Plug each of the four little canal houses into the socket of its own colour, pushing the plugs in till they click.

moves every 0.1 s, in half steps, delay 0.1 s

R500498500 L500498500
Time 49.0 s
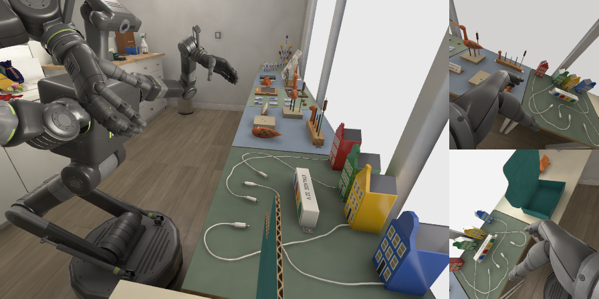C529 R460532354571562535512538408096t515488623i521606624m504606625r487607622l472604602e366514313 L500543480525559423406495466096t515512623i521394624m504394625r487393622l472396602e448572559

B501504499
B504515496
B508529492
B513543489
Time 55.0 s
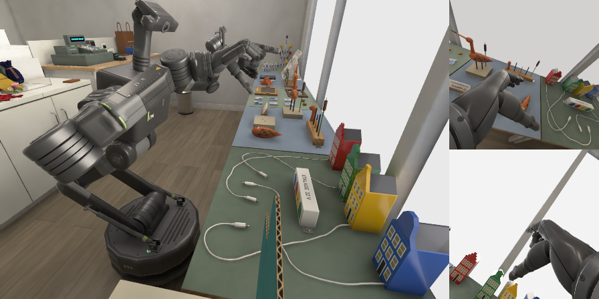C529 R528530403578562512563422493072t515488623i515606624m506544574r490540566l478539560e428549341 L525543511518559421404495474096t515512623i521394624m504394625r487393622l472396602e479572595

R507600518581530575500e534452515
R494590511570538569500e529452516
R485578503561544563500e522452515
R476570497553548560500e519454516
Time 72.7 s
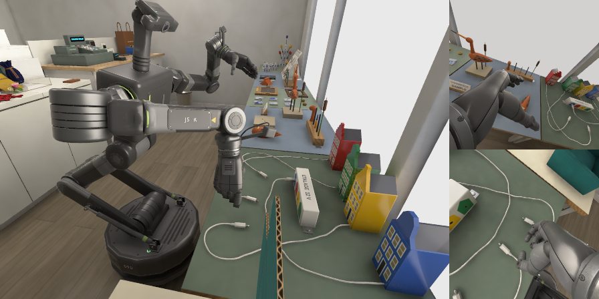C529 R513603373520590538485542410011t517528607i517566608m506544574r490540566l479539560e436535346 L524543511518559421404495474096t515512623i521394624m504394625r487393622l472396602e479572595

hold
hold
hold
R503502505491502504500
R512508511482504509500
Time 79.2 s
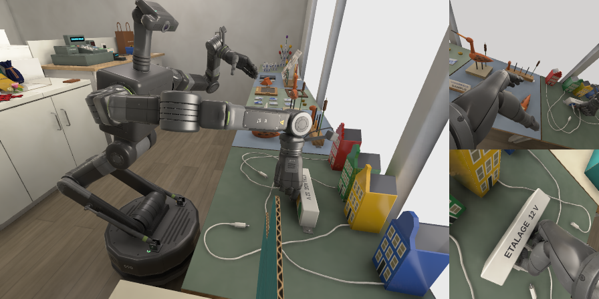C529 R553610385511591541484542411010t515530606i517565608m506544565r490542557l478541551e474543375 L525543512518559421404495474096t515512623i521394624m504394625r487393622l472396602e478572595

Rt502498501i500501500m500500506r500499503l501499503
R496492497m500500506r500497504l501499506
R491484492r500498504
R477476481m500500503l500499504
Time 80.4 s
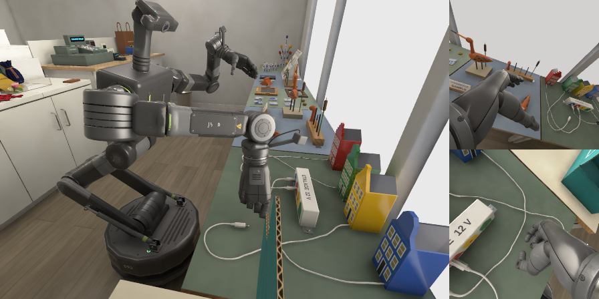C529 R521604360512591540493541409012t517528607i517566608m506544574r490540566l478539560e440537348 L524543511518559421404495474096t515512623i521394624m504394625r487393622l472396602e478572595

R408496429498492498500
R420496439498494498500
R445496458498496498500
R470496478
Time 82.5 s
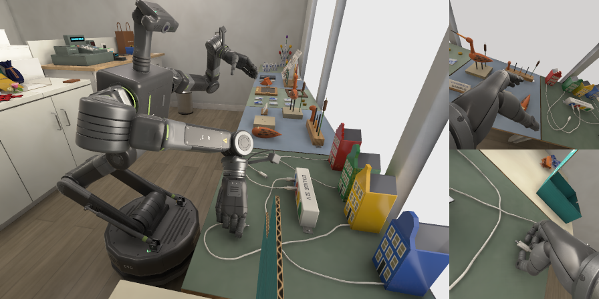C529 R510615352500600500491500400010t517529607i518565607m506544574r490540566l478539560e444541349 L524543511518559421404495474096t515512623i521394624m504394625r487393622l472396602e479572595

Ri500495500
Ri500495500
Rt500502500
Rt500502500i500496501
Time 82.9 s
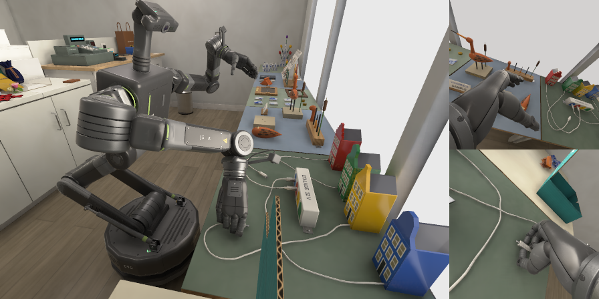C529 R511615352500600500491500400003t517533606i518559607m506544574r490540566l478539560e444541349 L525543511518559421404495474096t515512623i521394624m504394625r487393622l472396602e479573595

Rt501503498i501496498
R498504502t502514492i503487492m500500497r500501498l501501498
Rt503523484i505479484r500500497
Rt503524483i505478484m500500497r500500497l501500497
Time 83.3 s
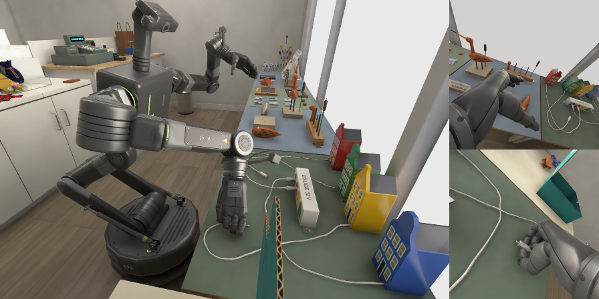C529 R511615352500600500491500400000t518535605i519557606m506544572r490540564l479539558e444541349 L525543511518559421404495474096t515512623i521394624m504394625r487393622l472396602e479573595

Rt503524484i505477484m500500497r500500497l500500497
Rt503523486m500500497r500500497
Rt504523486m500500497r500500497l500500498
Rt504523485i505476483m500500497r500500497l501501498
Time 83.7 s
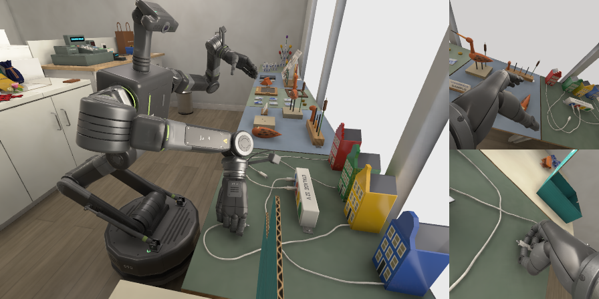C529 R511615352500600500491500400000t517537604i519557606m506544569r490540561l479540555e444541349 L524543511518559421404495474096t515512623i521394624m504394625r487393622l472396602e479573595

hold
Rm500500497r500501498l500501498
hold
hold
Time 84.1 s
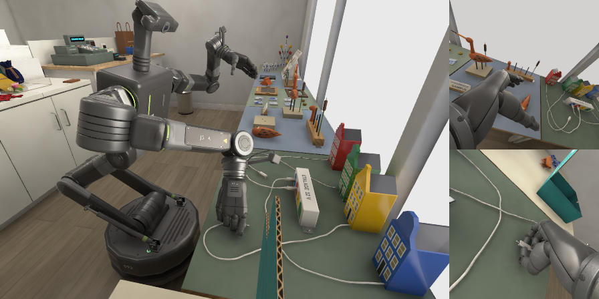C529 R511615352500600500491500400000t517537605i519557606m506544564r491541558l479541552e444541349 L524543511518559421404495474096t515512623i521394624m504394625r487393622l472396602e479573595

R498494500510500500500m500501498r499501499l500501499
R500484500520500500500
R509470504531502498500
R521462516537504497500r500501499l500500499
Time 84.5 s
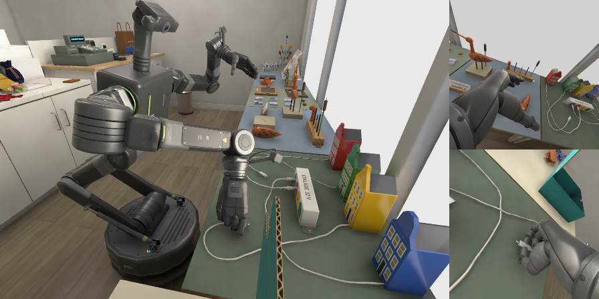C529 R511613353501599512491512401000t517537605i519557607m506545563r490541557l478542552e441541347 L525543511518559421404495474096t515512623i521394624m504394625r487393622l472396602e479573595

R540462535542506496500
R559470551540508496500
R574484560531510496500e562496535
R581494563523512498500
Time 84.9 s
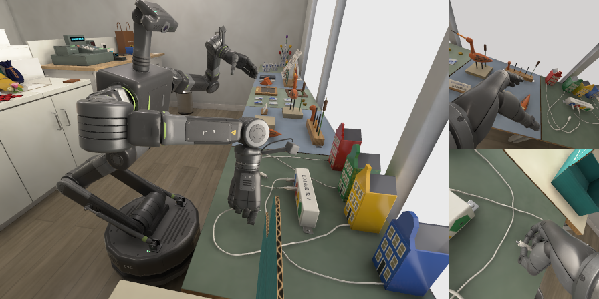C529 R523607362505593537486537408000t517537605i519557607m506545563r490542556l478542551e447540351 L525543511518559421404495474096t515512623i521394624m504394625r487393622l472396602e479572595

R582502561513512498500
R577510554504510499500
R569510540500508500500
R556510526500506500500
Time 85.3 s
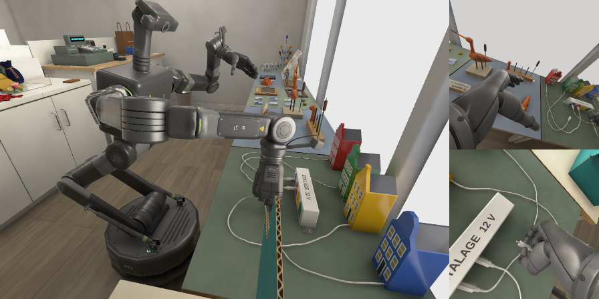C529 R539609373507591542480542412000t517537605i519557607m506545563r490542556l478542551e463542362 L525543511518559421404495474096t515512623i521394624m504394625r487393622l472396602e479572595

R536506511
R518504502
R507500497
hold
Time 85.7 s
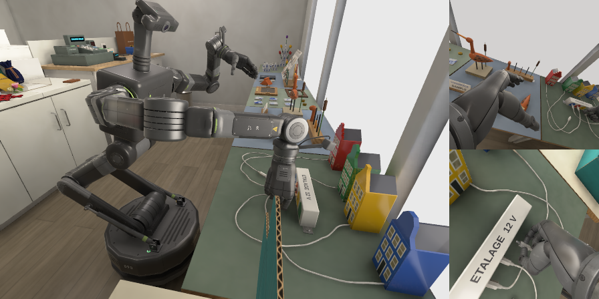C529 R544610375508590542479543412000t517537605i519557607m506545563r490542556l478542551e468544367 L524543511518559421404495474096t515512623i521394624m504394625r487393622l472396602e478572595

hold
hold
R507498497499502496500
R517500495497506493500t505523485i506476481r500501500
R519500496
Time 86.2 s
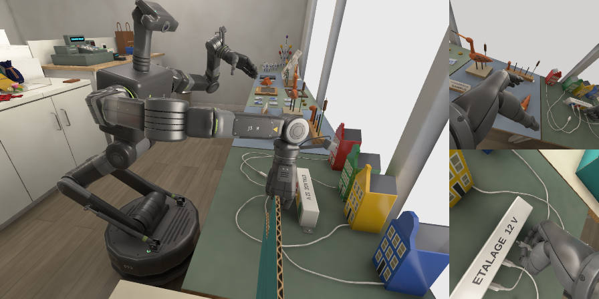C529 R546610374510591541478542412000t517537605i519557607m506545563r490542556l478542551e468544367 L525543511518559421404495474096t515512623i521394624m504394625r487393622l472396602e478572595

R518498500
R528494502
R538490505
R532492504
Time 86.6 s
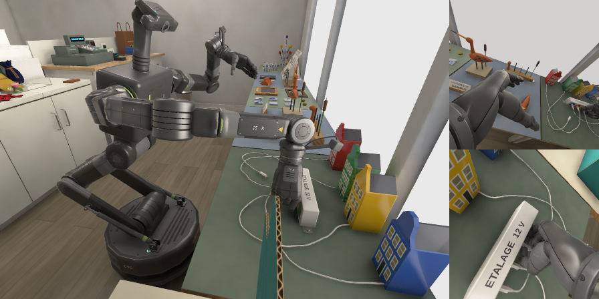C529 R550610374511591540477542412000t517537605i519557607m506545563r490543556l478542551e471546371 L524543511518559421404495474096t515512623i521394624m504394625r487393622l472396602e479572595

Rt505523483i506476482
hold
hold
Rt507522485
R507494504t504512493i503486492
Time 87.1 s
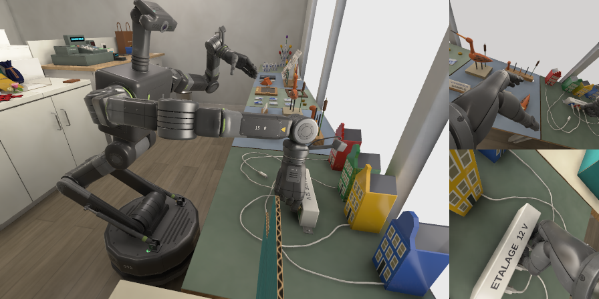C529 R552610374511591540476542412000t514538604i518558607m506545563r490543556l478542551e474547374 L524543511518559421404495474096t515512623i521394624m504394625r487393622l472396602e479572594

R496496501t500499500i500499500
R492498500i500499500
Rt501498500i500500499
Rt501498500i500500499
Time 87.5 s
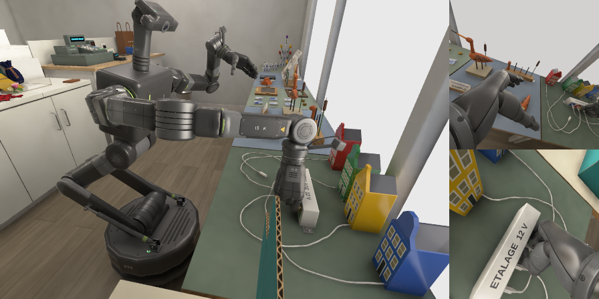C529 R551610374512591540477542412001t514537604i518560608m506545563r490543556l478542551e472546372 L525543512518559421404495474096t515512623i521394624m504394625r487393622l472396602e478572595

R496498501t501497500i500501499
Rt501492502i499506500m500499504r500498503l500499503
Rt502494502i499506500m500499506r500497504
Rm500500506r500498506l501498506
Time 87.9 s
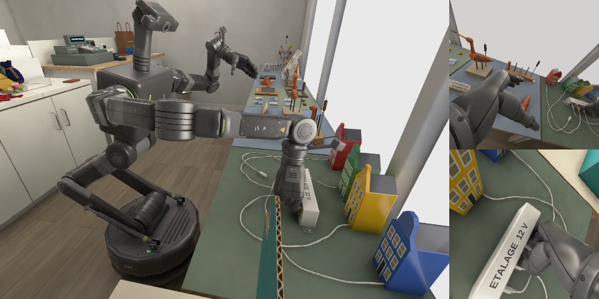C529 R551610374512591541478542412009t515530605i518564607m506544565r490541558l478541552e472546371 L525543512518559421404495474096t515512623i521394624m504394625r487393622l472396602e478572595

Ri500501500m500500506
R495490497t501499500i500499500m500500505l500500503e498490500
R490484498m500500504r500500502l500500502
R478474508498502498500r500500502
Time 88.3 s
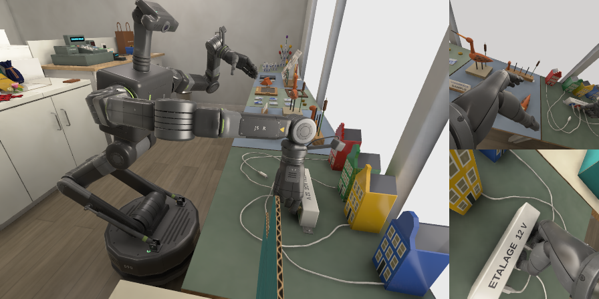C529 R550609374512591540478542412012t517528606i517566607m506544572r490540563l478540557e471545371 L525543511518559421404495474096t515512623i521394624m504394625r487393622l472396602e479572595

R464472525499504496500r500500502
R449476549500506492500r500500502l501500501
R441486572500506492500
R438492585500508492500e472478478
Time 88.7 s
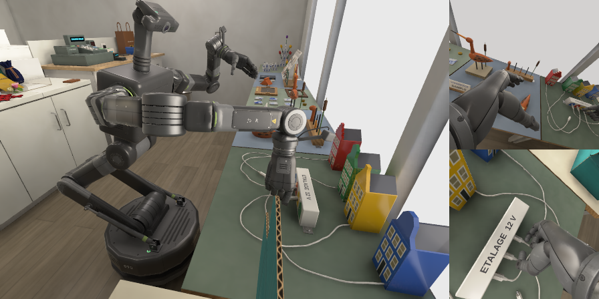C529 R545605379515591539477542412012t517528606i517566608m506544574r490540565l479539559e466541365 L524543511518559421404495474096t515512623i521394624m504394625r487393622l472396602e479572595

R437496589500508492500e478480485
R437496589500508490500e485478493
R441496580500508492500e494486499
R456496558499506494500
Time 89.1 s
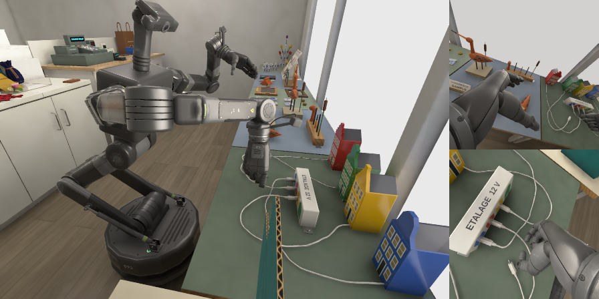C529 R532604396524590538475543413012t517528606i517566607m506544574r490540566l479539559e461537362 L525543512518559421404495474096t515512623i521394624m504394625r487393622l472396602e479572595

R472498537
R486498518500502498500
R492498509
hold
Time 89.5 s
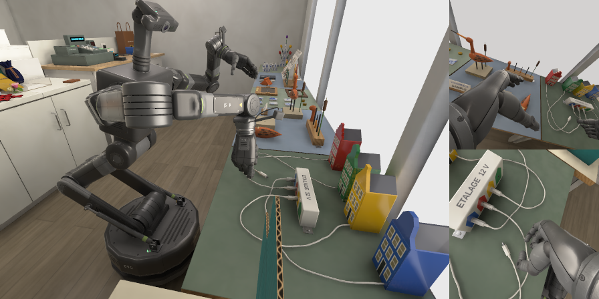C529 R526604406528589536473543414012t517528606i517566607m506544574r490540566l479539559e461535362 L525543512518559421404495474096t515512623i521394624m504394625r487393622l472396602e479572595

hold
hold
R505502503493504507500
R515508509483508513500
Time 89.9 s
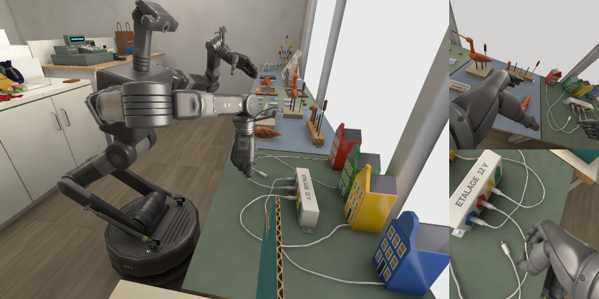C529 R526604406527590534472542414012t517528606i517566607m506544574r490540566l479539559e462535363 L524543511518559421404495474096t515512623i521394624m504394625r487393622l472396602e479572595

R527516518468516526500
R536522522460522537500
R536526524460524537500
R529528518469520531500
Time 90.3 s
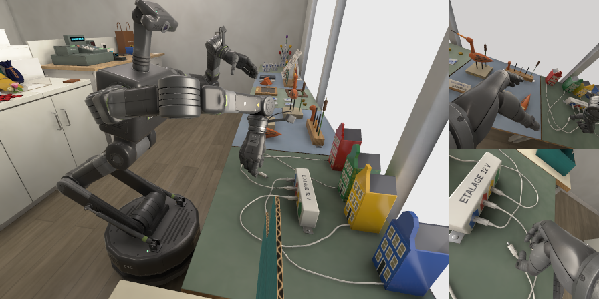C529 R533609409509599509454512412012t517528606i517566607m506544574r490540566l479539559e478538384 L525543512518559421404495474096t515512623i521394624m504394625r487393622l472396602e479572595

R515528509482512519500
R505528503492506509500
R500522498498502502500
R498514498t500502500i500498500
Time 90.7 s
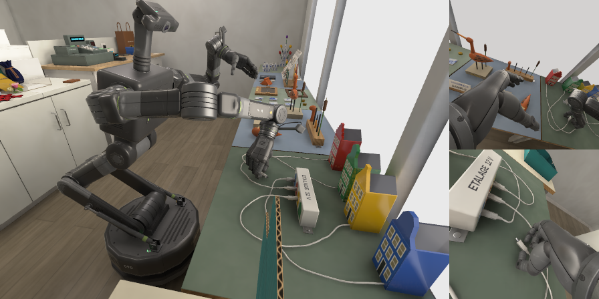C529 R535615410499600500448500414012t517528606i517566607m506544574r490540566l479539559e484544394 L524543511518559421404495474096t515512623i521394624m504394625r487393622l472396602e479572595

Rt500505500i500495500
R498502500
Ri500496501
Ri500496501
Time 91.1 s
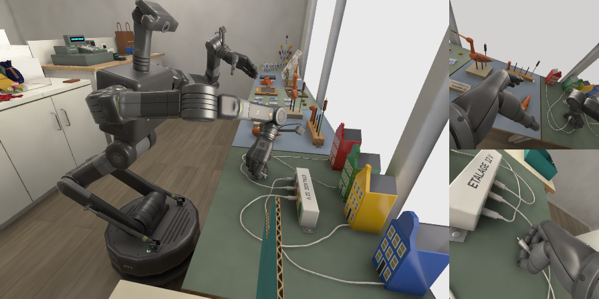C529 R534615410500600500448500415005t517532606i518562607m506544574r490540566l479539559e484544395 L524543512518559421404495474096t515512623i521394624m504394625r487393622l472396602e479572595

Rt500502501i500496501
Ri500498500
Rt502508496i502492496m500500499r500500499l500500499
Rt503518489i504483489m500500497r500500497l500500497
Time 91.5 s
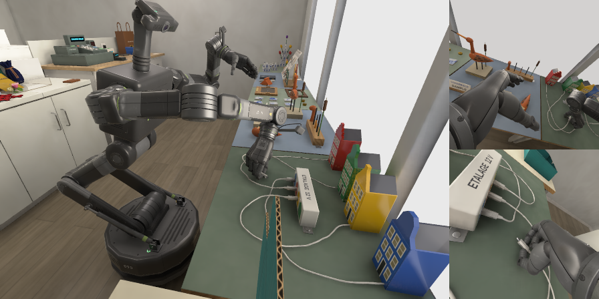C529 R534615410500600500448500415003t517534607i518560607m507544574r490540566l479539559e484544395 L525543512518559421404495474096t515512623i521394624m504394625r487393622l472396602e479572595

Rt504525483i505477483
Rt504523485i505479486m500500497r500500497l501500497
Rt504524484i505478485m500500497r500500497
Rt504523485m500500497r500500497l500500498
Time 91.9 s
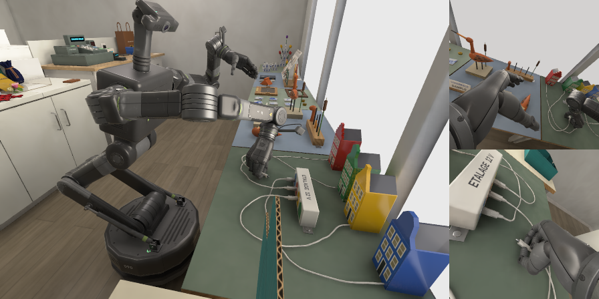C529 R535615410500600500448500414000t518537604i519558606m507544570r490540562l479539556e484544395 L525543512518559421404495474096t515512623i521394624m504394625r487393622l472396602e479572595

Rm500500497r500500497l500500498
Ri505477484m500500497l500500498
Rm500500497r500501497l500501498
hold
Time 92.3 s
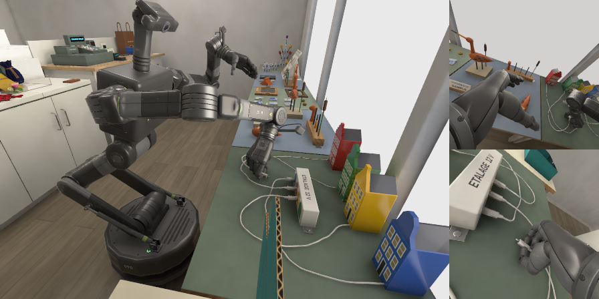C529 R535615410500600500448500414000t517537605i519558606m507544566r490540559l479540553e484544395 L525543512518559421404495474096t515512623i521394624m504394625r487393622l472396602e479572595

Rm500501498l500501499
Rm500501498r499501499l500501499
hold
R498496498505500497500
R497486495514500493500r500502499e489482475
R496474481523498486500
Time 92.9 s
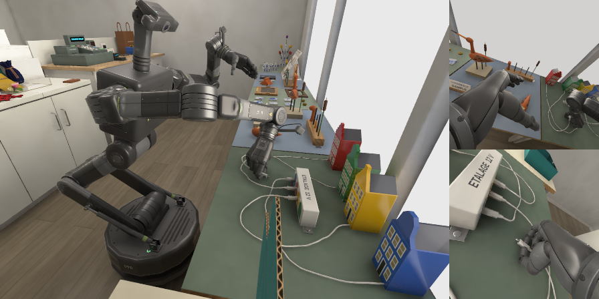C529 R535615410500600500448500414000t517537605i519558606m507545563r490541557l478541551e484544394 L525543512518559421404495474096t515512623i521394624m504394625r487393622l472396602e479572595

R494462458530494482500
R496462430535488480500
R497468402538482481500
R500480386533478486500
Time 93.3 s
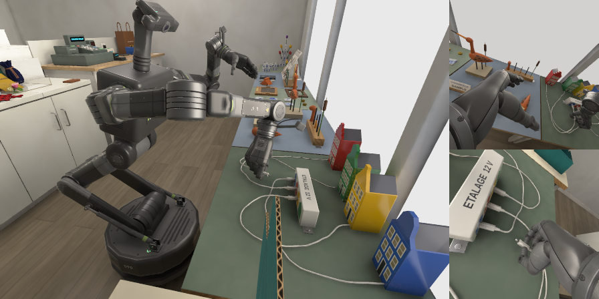C529 R535609403511597520453522415000t517537605i519558607m507545563r490543556l478541551e475539378 L524543512518559421404495474096t515512623i521394624m504394625r487393622l472396602e479572595

R505490385524478491500e439508429
R511498386515478495500e460510455
R514504389507478497500e479516473
R518512398502480500500t504524483i505475482e496520491
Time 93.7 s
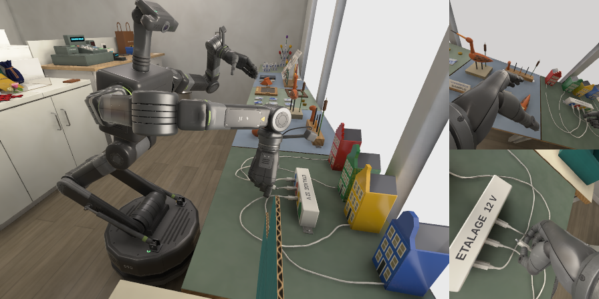C529 R536607378513591540470542414000t517537605i519558607m507545563r490543556l478541551e462541361 L524543511518559421404495474096t515512623i521394624m504394625r487393622l472396602e479573595

R524512421500484500500
R525510448500490500500
R522508474
R514504493
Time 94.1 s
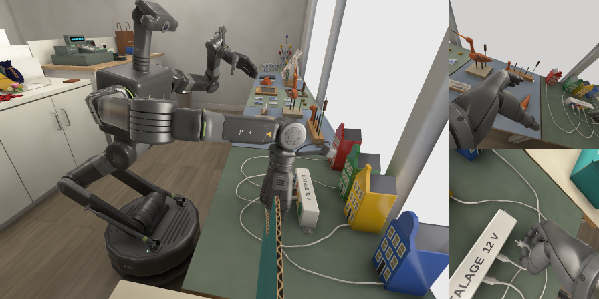C529 R541609364508590542479543412000t515538605i519558607m507545563r490543556l478541551e464544363 L525543511518559421404495474096t515512623i521394624m504394625r487393622l472396602e478572595

R506500499498500500500
hold
hold
hold
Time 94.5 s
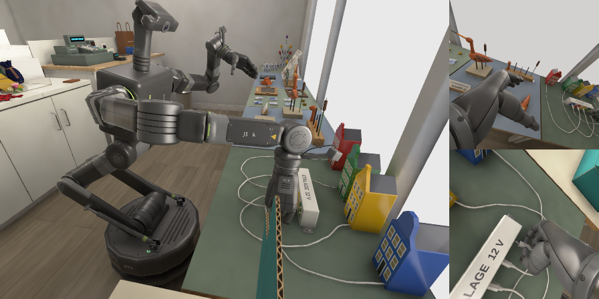C529 R543610363508591541479542412000t515538605i519558607m507545563r490543556l478541551e465545364 L524543511518559421404495474096t515512623i521394624m504394625r487393622l472396602e478572595

R506498501499508494500
R514496501498512489500
R516496499498510491500
R516496499
